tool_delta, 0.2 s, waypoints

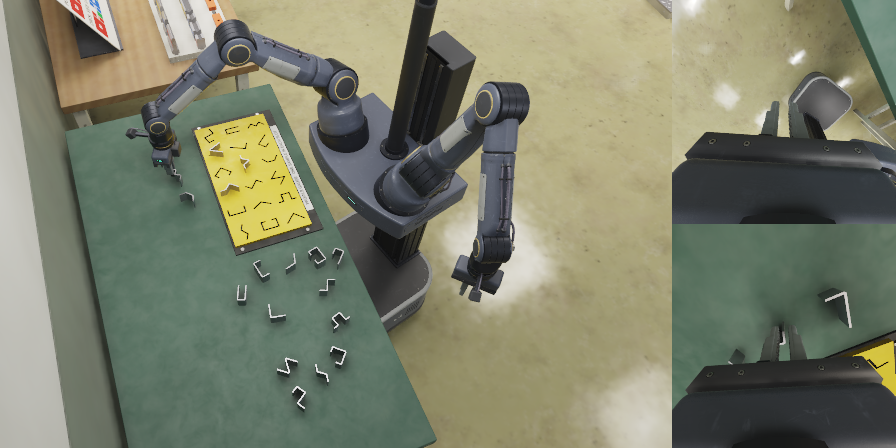R -425 1423 1105, 0 100 0, 4 0 100, 12. L 412 1311 654, 0 100 0, -91 0 41, 13. Base. Camera 1457, 5 84 54, 100 -6 0

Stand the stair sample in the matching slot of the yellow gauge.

R500500508 L500500500 B500500500
